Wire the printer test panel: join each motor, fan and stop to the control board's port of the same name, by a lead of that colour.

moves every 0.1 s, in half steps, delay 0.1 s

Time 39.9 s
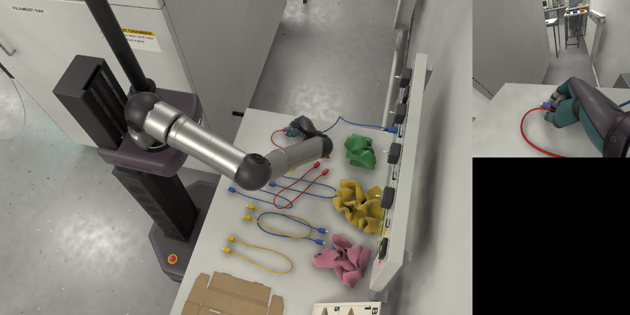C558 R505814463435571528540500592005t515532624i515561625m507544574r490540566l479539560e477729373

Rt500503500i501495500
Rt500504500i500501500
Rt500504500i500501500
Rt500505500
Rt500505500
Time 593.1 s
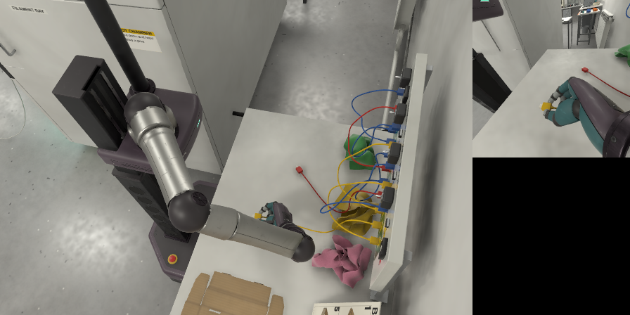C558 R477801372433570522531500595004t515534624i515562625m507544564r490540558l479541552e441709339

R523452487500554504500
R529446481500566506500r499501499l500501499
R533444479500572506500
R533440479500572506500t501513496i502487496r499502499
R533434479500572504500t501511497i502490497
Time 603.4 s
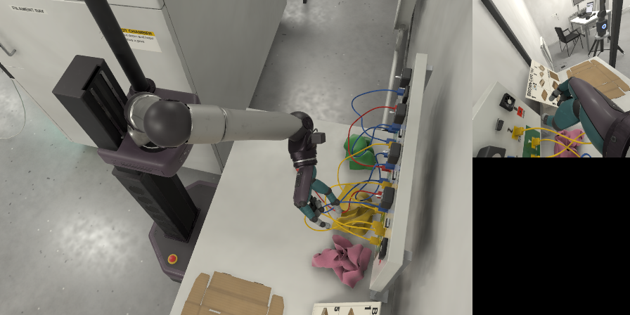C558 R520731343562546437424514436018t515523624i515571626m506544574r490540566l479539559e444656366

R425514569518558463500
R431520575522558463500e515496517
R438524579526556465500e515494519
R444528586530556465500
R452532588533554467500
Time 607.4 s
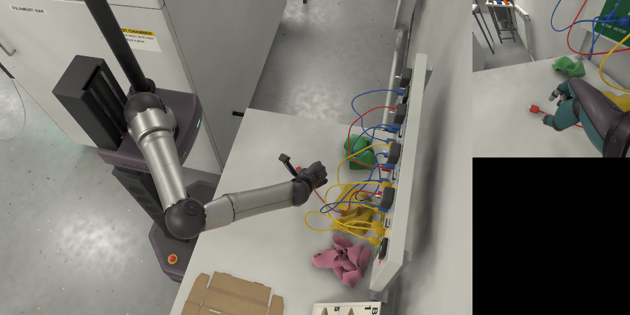C558 R517803411475587543587500550018t515523624i515571626m506544574r490540566l479539559e438717338

R478544537539500522500
R483544533533500519500
R487540521e493574514
R493536512e493554512
R498528502502500500500e492542510
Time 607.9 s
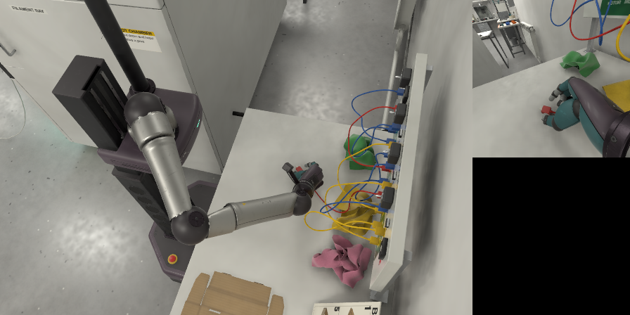C558 R513812418465571561587500550018t515523624i515571626m506544574r490540566l479539559e436736341

R498520500e494530508
R498512500
hold
hold
Rt500504500i500494500
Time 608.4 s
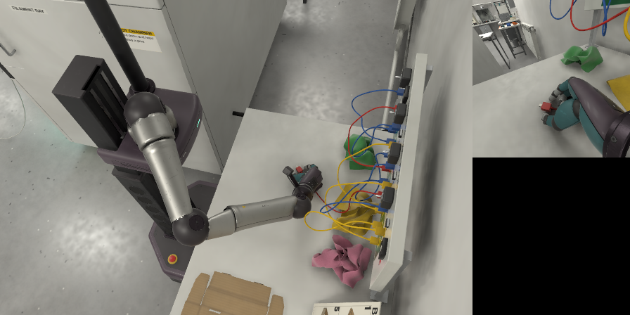C558 R513815418465571561587500550018t516524624i515571626m506544574r490540566l479539559e436740342

hold
Rt500504500i500494500
Rt499504500i500494500
Rt499504500i500494500
Rt499504500i500493500
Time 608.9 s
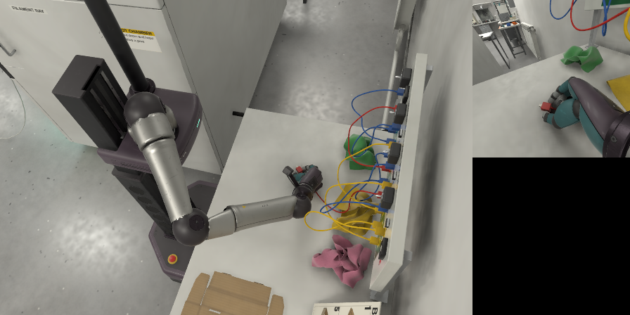C558 R513815418465571561587500550008t516529624i516562626m506544574r490540566l479539559e436740342

R498498500t499504500i500493500
R498486500t500504499i501494498
R498470500t501512496i503486494m500500498r500501498l500501498
R500440502t502521493i504480491m500500497r500500497l501500497
R500422502t502514496i502488496m500500497r500500497l501500497
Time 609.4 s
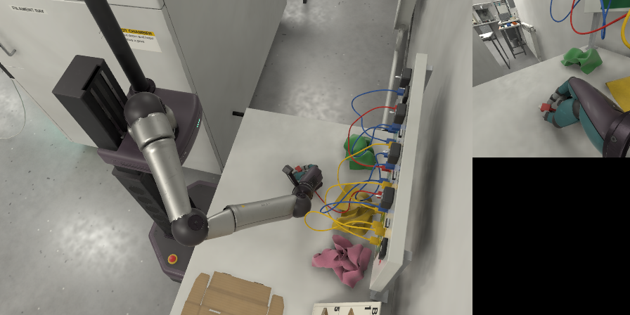C558 R513809418465571561587500550005t515531624i517558625m506544572r490540564l479539557e435737340

R498436502t501511497i500491497m500500497r500500497l501501497
Rm500500497r500500497l501500498
Rm500500497r500500497l500500498
Rt502510497m500500497r500500497l500500498
hold
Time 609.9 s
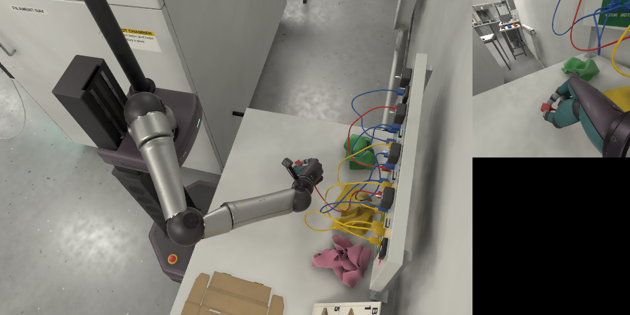C558 R513803418465571561587500550006t515531624i516559626m506544568r490540560l479540554e435731339

R498496500500498500500m500500497r500501497l500501498
R498482504496488494500
R496466508491474484500m500500497l500501498
R491450516485458475500
R485444519479448471500m500501498r500501499l500501499
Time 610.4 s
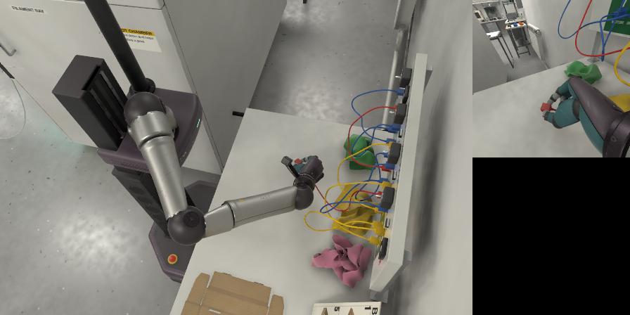C558 R512798419463576553580496560006t516530624i516559626m507544564r490541557l478541551e437728339

R479444523475442471500
R477444523473440473500t501512497i502489496r499502499
R475446521471440475500t501514496i502487495
R473446517469440479500t502517495i503484494
R473446511465440480500t502519494i503482493
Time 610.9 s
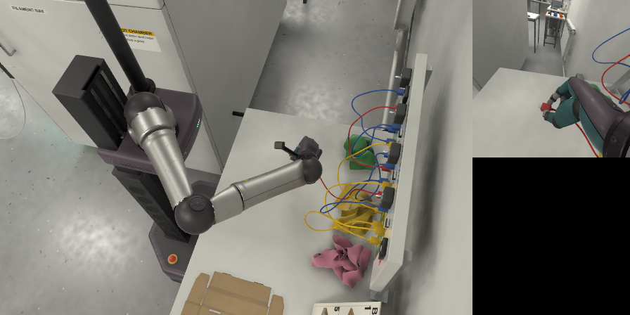C558 R507786422465592515541500591006t516531624i516558625m507545563r490543556l478542551e446713342

R474444505463440482500t502521493i504480492e543416532
R476442499461440486500t502523492i504478491e542418538
R476442491458442488500e538416542
R479438483456442492500t503522492i501478490
R479438475456444494500t504522492
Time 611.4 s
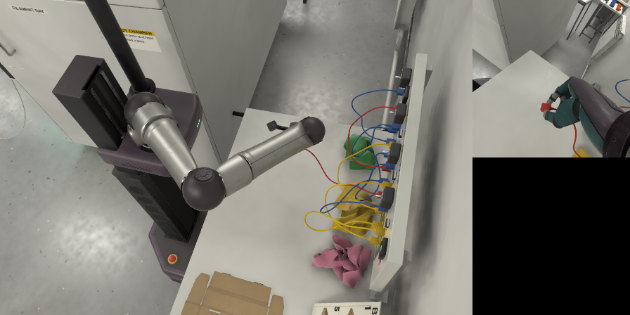C558 R503774419477593473499528596005t515531624i516558625m507545563r490543556l478542551e454694350

R482436465454444498500
R486436457454446500500
R490434450452446504500
R493434442452448506500
R495434436452448510500
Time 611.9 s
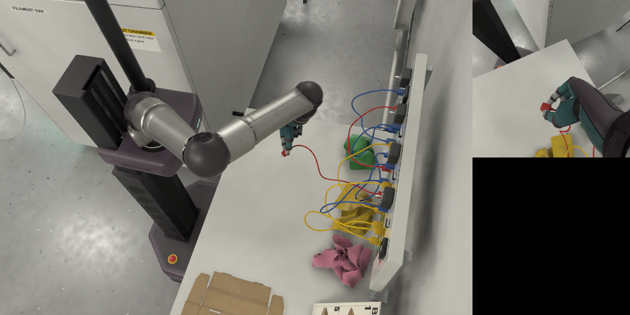C558 R501759407495577437463558573005t516531624i516558625m507545563r490543556l478542551e458676361

R497434428451448512500
R500436420451448516500e502456538
R504436412451448518500e499462532
R506440406453448520500e492454536
R510442402453448522500e486444541
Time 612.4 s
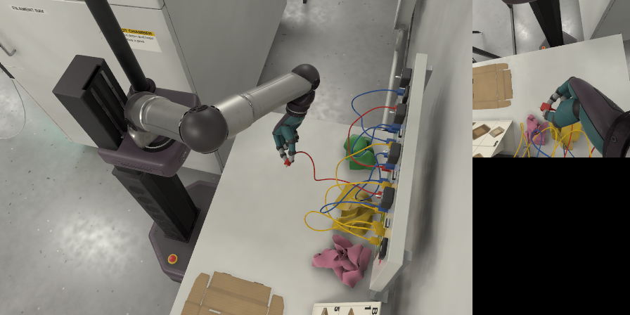C558 R503745388517551416434570529005t516531624i516558625m507545563r490543556l478542551e458665369

R513446398455448526500e482440547
R515448397459450528500e478444543
R516458407465456528500
R513468423473464525500
R508484450483478515500
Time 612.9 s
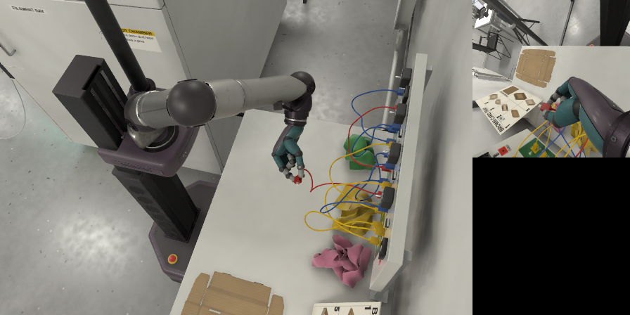C558 R507735370537534413420559489005t516531624i516558625m507545563r490543556l478542551e454655376

hold
R498498492498496502500t501516495i502485494
Rt500510497i501491497m500500499
Rt501510497
hold
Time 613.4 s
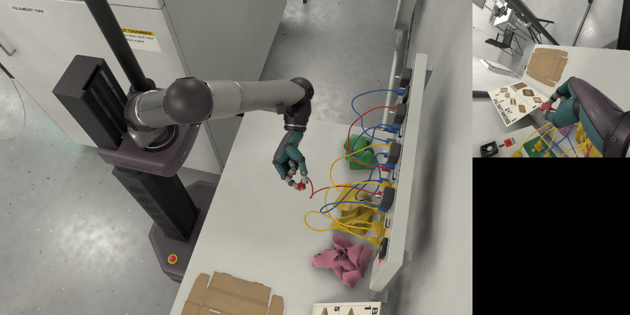C558 R508734367540532414419555483006t516531624i516559626m507545562r490543556l478542551e453654376

R498498498
R501494484496494504500
R504488466490484510500
R511482438483470519500
R520478415479456529500
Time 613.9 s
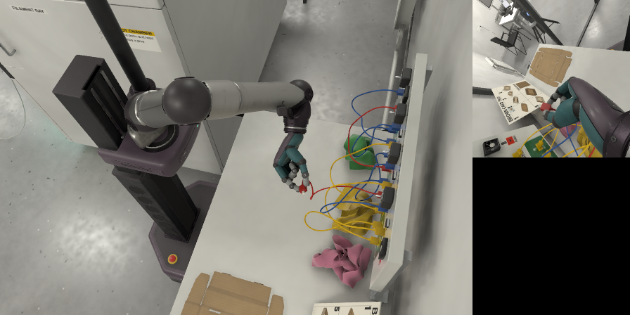C558 R509733362546530416418550473006t516531624i516559626m507545562r490543556l478542551e451653376

R528480401476448537500
R533484397478444539500t501511497i502488496m500500501
R536492402482444541500t501513496i502486495
R540498406488444544500t501516495i503484494
R544508412492442544500t501518494i503482493
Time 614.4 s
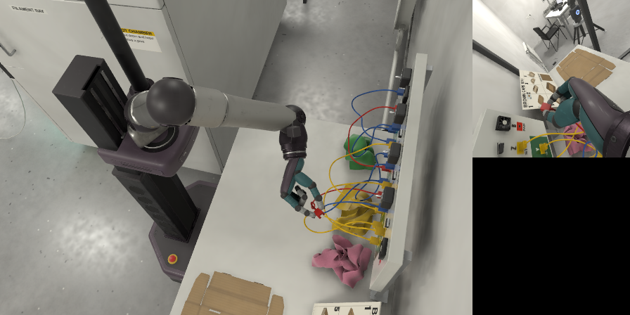C558 R518730341566536434426520436006t516531624i516559625m507545563r490543556l478542551e443650373

R548516416496442544500t502520493i504480492e459500468
R553524424502442544500t502522492i504478491e464506464
R555530430506444544500
R557530444510448540500i501478490
R554530456511456533500t504522492
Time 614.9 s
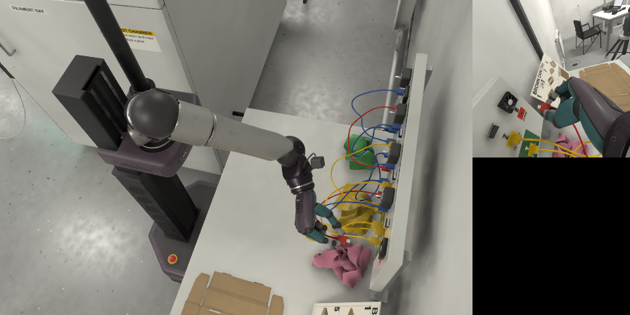C558 R530737326572560465455502411005t515532624i519558626m507545563r490543556l478542551e437651366

R558526467509470520500
R559524473506484510500
R545516482502494504500
R522508493
Rt505516495i500484494m500500499
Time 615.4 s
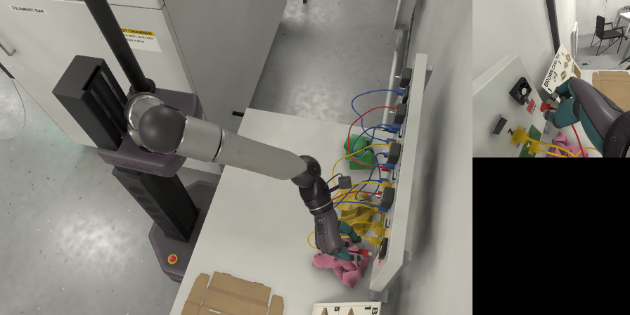C558 R541742321569568477467501406005t515532624i519558626m507545563r490543556l478542551e441657362

Rt504510497i498490496
hold
Ri500491497
Rt500510497i501490497
hold
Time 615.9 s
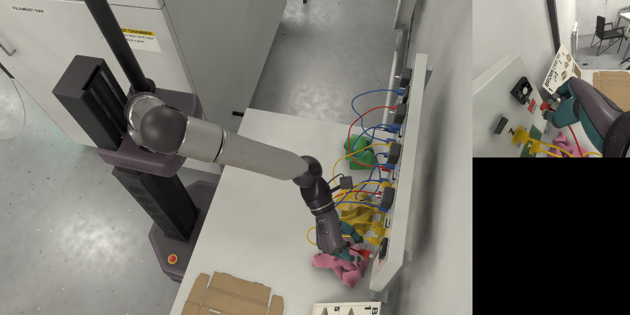C558 R541742321569568477467501406006t519532624i516560626m507545562r490543556l478542551e441657362

hold
R498498500496494506500
R500498502490488510500
R500498502485482513500t499509498
R500498504483482513500
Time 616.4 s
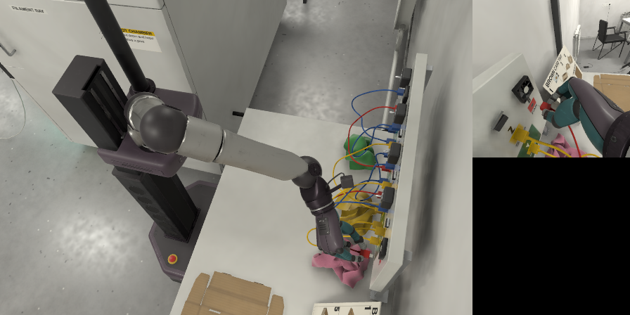C558 R541742321567570477473495404006t518531624i516559626m507545562r490543556l478542551e441657363

R500498502489488512500
R500498502494494506500
hold
hold
hold
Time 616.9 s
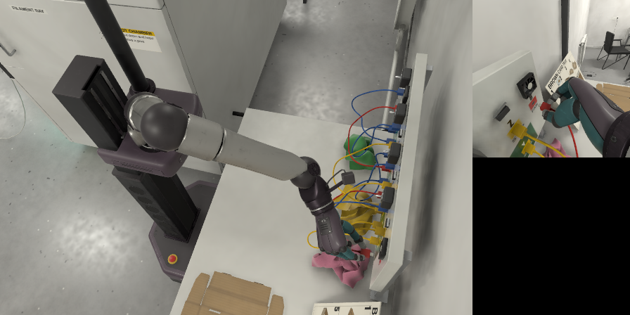C558 R541742321565572477478489403006t518531624i516559626m507545562r490543556l478542551e441656363

Rt499510497i502490497
hold
R502500500502502500500t499509497
R510500496504504500500t499508498i501491497
R516500495504506498500
R520498495504506498500t500507498m500500501
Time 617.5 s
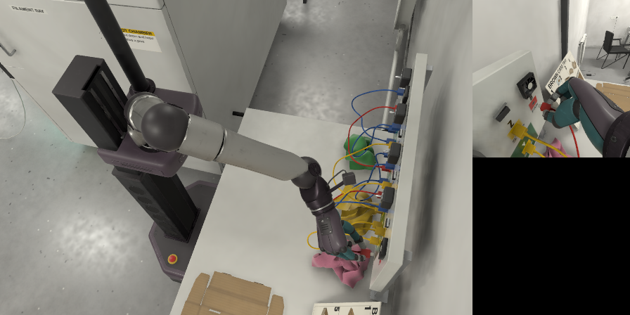C558 R542742321565573477477491403006t516531624i516559626m507545562r490543556l478542551e443657363

R516498495504504498500i501492498
R512496495508502496500i501493498
R508498496510500496500
hold
R500498500m500500501r500500501l500500501
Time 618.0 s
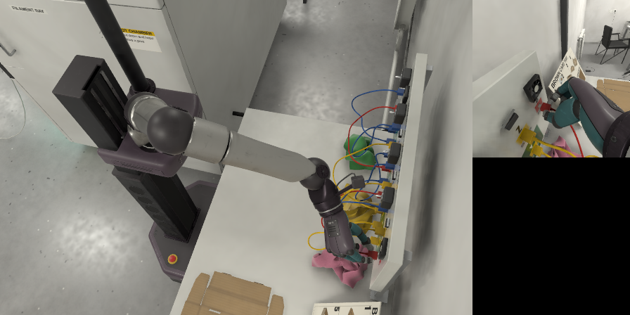C558 R546742319566573480474497403006t516531624i516559626m507545563r490543556l478542551e443659362

hold
hold
Rt500508498i502491497
Rt500510497i502489496r500500499
Rt500512497i502487496m500500499l501500499
Rt500513496i502486495
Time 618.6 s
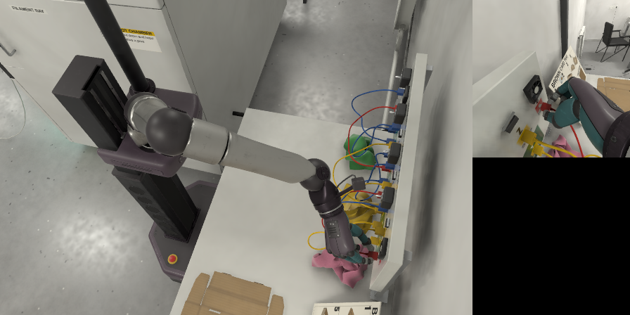C558 R546742319566573480475497403006t516531624i516559625m507545564r490543557l478542552e443659362

Rt500508498i501491497r500501499
R502498500502502500500t500507498i501492497
R506498500506506498500t500506499i501493498m500500501r500500501
R508498500t500507498i501492498r500500501l500500501
R506498500504504498500t501509497i502490497
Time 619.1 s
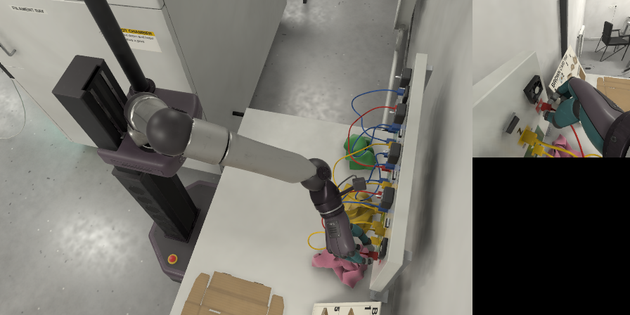C558 R546742319566573480473499404006t515531624i516560625m507545563r490543556l478542551e444660362

Rt502511497i502488496r500500499
Rt503512497i502486496m500500499
Rt503514496i502485495l500500499
Rt504515496i503483494
hold
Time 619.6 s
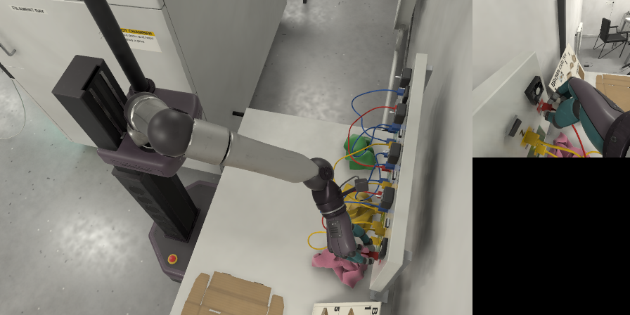C558 R547742319566573481471500404005t514532624i516559626m507545563r490543556l478542551e444660362

hold
R506500500t504520493i504479491
R508500500502500498500t504521493i504478491
R510500498
R512500501
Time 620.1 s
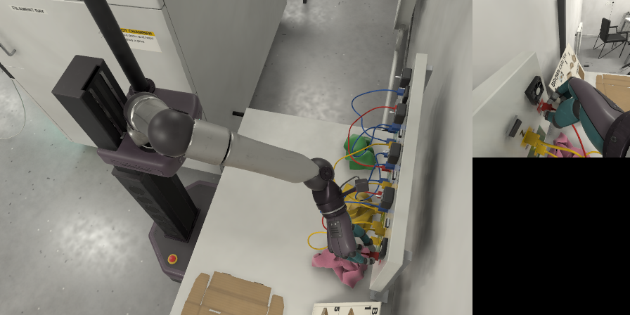C558 R547742319566573481471501404005t514532624i517559626m507545563r490543556l478542551e444660362

R514500501500502500500
R514500501
Rt507521492
hold
R502500502500496498500
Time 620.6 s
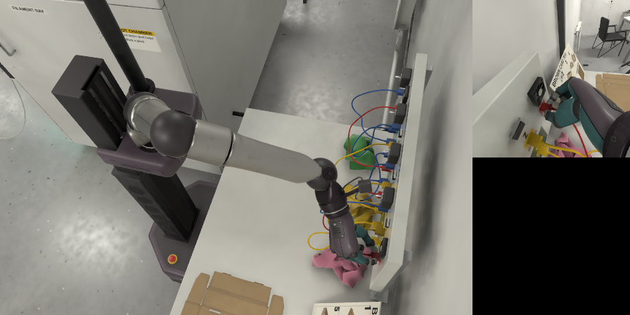C558 R548742319566573480470501405005t514532624i517559626m507545563r490543556l478542551e445661362

R496500502500494498500
Re490500492
hold
R498500502500498500500
hold
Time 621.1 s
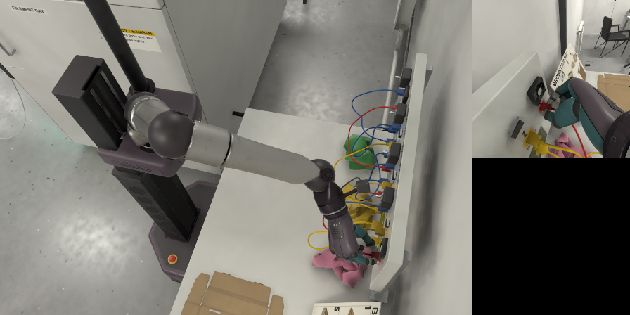C558 R548742319566572482472501404005t516532624i517559626m507545563r490543556l478542551e444660361

hold
hold
Rt503516495i502483493
Rt501505498i500494498
Rt500499500i500501500
Rt500497500i500503500
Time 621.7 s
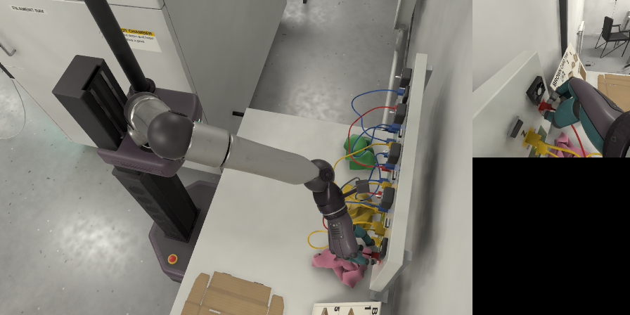C558 R548742319566573482473501404006t517531624i517560626m507545563r490543556l478542551e444660361

Rt500495500i500505500
Rt499490500i499511499m500499505r500499504l501498504
Rt499494500m500499506r500499503l500499503
Ri499505500m499500506r500498506l501498506
R498498502m499500506r500499504l500500503
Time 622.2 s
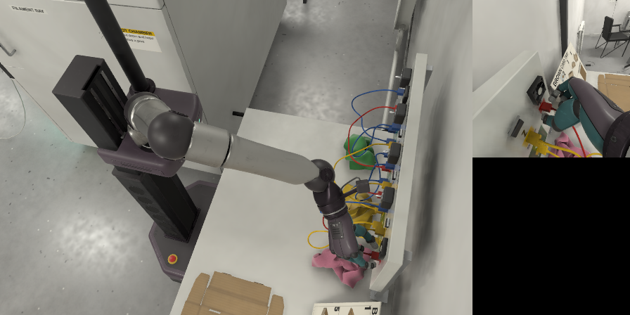C558 R548742319567572482473501404020t516522624i516571625m507544568r490542559l478540554e444660361

Ri499499500m500500505l500500503
R496496502t499501501m500500502r500500502l500500502
R488484503m500500502r500500502
R474472509r500500502
R453462520500502502500r500500502l501500501
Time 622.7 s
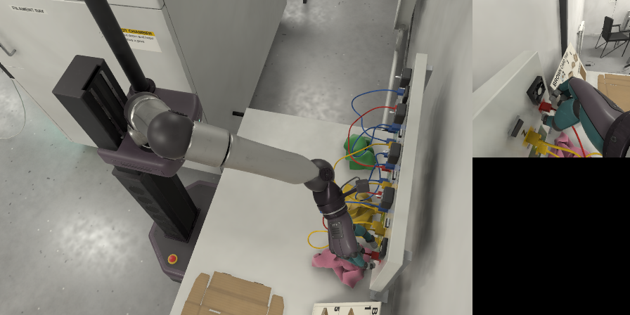C558 R547741319567572482473501404019t515523625i515571625m506544573r490541564l478540558e442659362

R436460533500504502500
R419458556500508506500
R414458582502512508500r500500501
R423462609502516510500l500499501
R444468628503518512500e489456560
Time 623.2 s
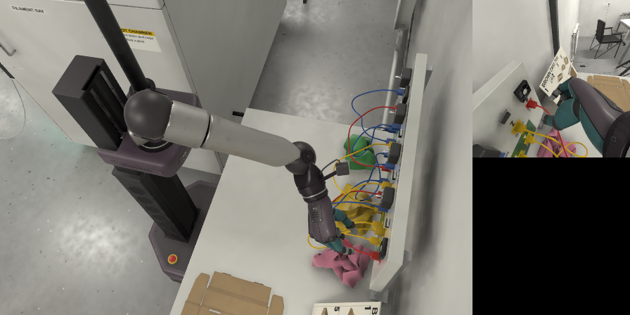C558 R532732330563575479468501405019t515523625i515571625m506544574r490541566l479540559e433645371

R476478641503520514500e520480549
R501488646505520514500
R521500647505522512500
R532508646508522510500
R528516629508520508500
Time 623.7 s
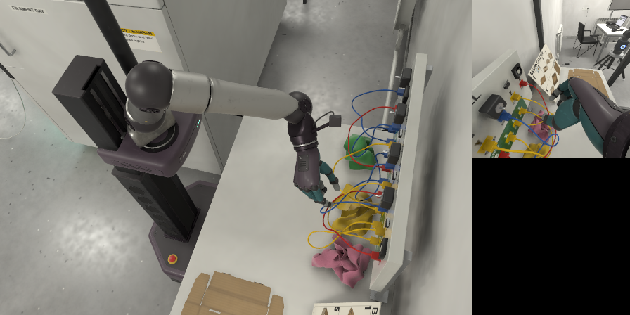C558 R530729363552581472453500412019t515523625i515571625m506544574r490540566l479539560e442644381

R519518611506518506500
R510520589504514504500
R505520572504510502500
R502514546
R499508524
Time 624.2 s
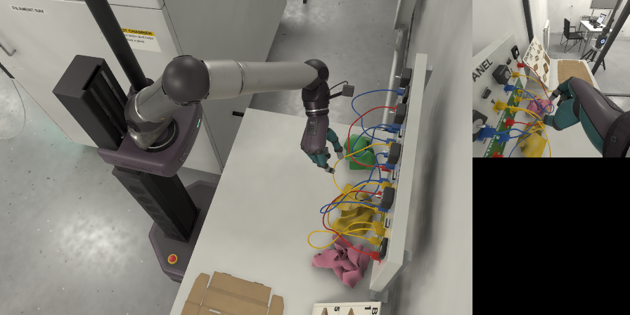C558 R533733381546583470444501417019t515523625i515571625m506544574r490540566l479539560e455650386

hold
hold
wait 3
R496498496
hold
hold
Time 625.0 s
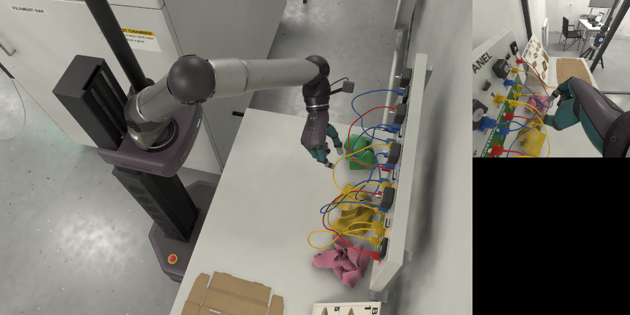C558 R533734383546583470444501417019t515523625i515571625m506544574r490540566l479539560e455650387

hold
hold
R470494509t500488500i500511500
R439486517t500476500i500523500
R407478528t500470499i500528499e444456506
R391474531t500477498i500521499
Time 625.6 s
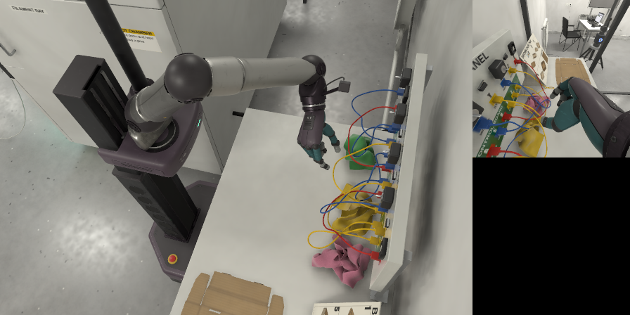C558 R527733385547583470444501417044t515507625i515588626m506544574r490540566l479539560e449645387

R391476531t500486498i500513498
R401478530
R423484523
R445488516
R470494507
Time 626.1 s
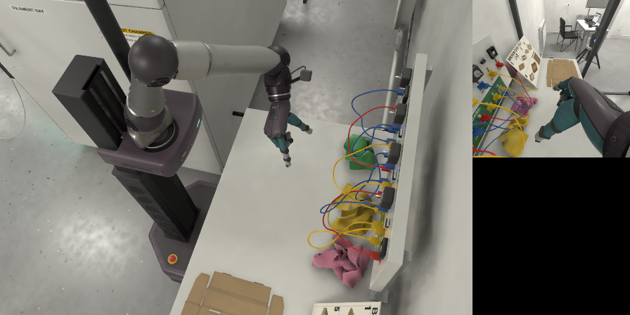C558 R507728391547583470444502417071t515488623i515604624m506544574r490540566l479539560e436636392

R486496501500500502500
hold
hold
R498500500
hold
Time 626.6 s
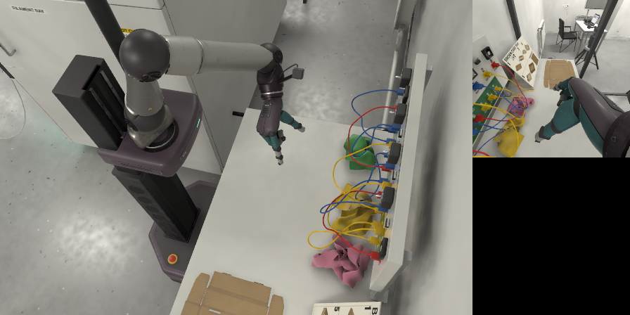C558 R504728392546584470444501417071t515488623i515604624m506544574r490540566l479539560e435635392

hold
hold
hold
hold
hold
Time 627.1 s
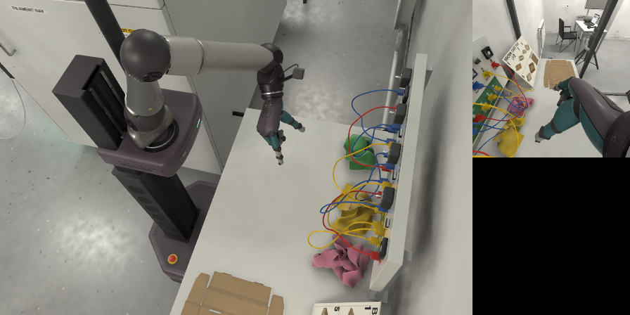C558 R504728392546584470444501417071t515488623i515604624m506544574r490540566l479539560e435635392

hold
hold
hold
hold
hold
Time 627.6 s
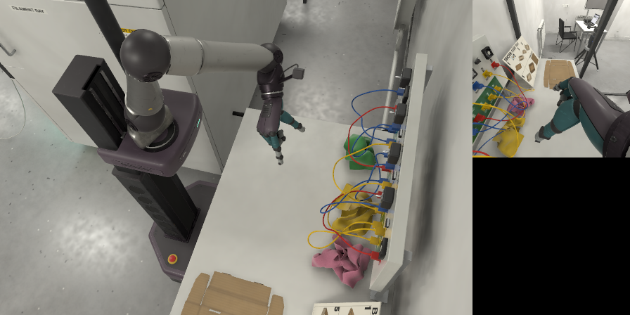C558 R504728392546584470444501417071t515488623i515604624m506544574r490540566l479539560e435635392

done
